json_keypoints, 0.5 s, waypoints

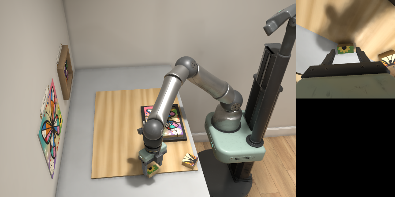R 493 367 47, 0 0 -100, -84 -54 0, 68. Base. Camera 597 1153 1066, -8 -77 -63, -100 10 1
{"arm": {"points": [493.6, 367.2, 167.3, 530.3, 391.3, 47.2, 456.3, 343.3, 47.3]}, "base": [0.0, 0.0, 0.000]}

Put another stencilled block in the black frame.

{"arm": {"points": [493.7, 367.3, 157.7, 522.0, 386.0, 37.7, 464.8, 349.0, 37.7]}, "base": [0.0, 0.1, 0.000]}
